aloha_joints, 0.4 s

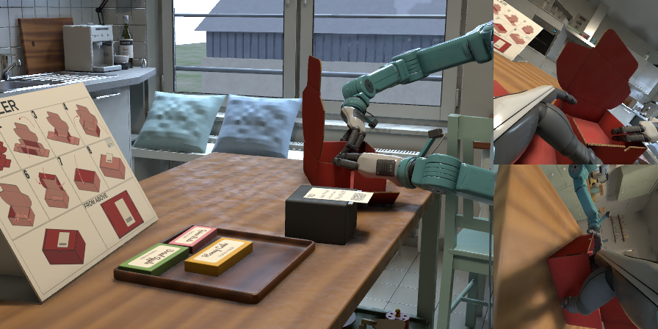R joints 69 53 -79 104 96 -30 -74, 522 -133 886, 54 20 -82, -16 98 13, 36, tips 15 21 125, 21 72 125, 5 73 125. L joints 13 12 -5 101 80 -49 15, 506 82 917, 3 -98 -22, -100 -1 -9, 96, tips 16 16 122, 25 -105 124, 16 -112 123. Torso joints 285. Base. Camera 873 1628 1253, -6 -98 -21, -100 7 0
[0.224, 0.214, -0.080, 1.771, 1.391, -0.854, 0.256, 1.00, 0.016, 0.016, 0.122, 0.025, -0.105, 0.124, 0.016, -0.112, 0.123, 1.207, 0.933, -1.382, 1.815, 1.675, -0.530, -1.300, 0.38, 0.015, 0.021, 0.125, 0.021, 0.072, 0.125, 0.005, 0.073, 0.125, 0.285, 0.000, 0.000, 0.000]

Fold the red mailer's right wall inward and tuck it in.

[0.130, 0.230, -0.111, 1.868, 1.305, -0.749, 0.354, 1.00, 0.016, 0.016, 0.122, 0.022, -0.105, 0.124, 0.015, -0.111, 0.124, 1.252, 0.901, -1.400, 1.776, 1.681, -0.606, -1.208, 0.54, 0.015, 0.014, 0.125, 0.021, 0.080, 0.125, 0.005, 0.080, 0.125, 0.286, 0.000, 0.000, 0.000]
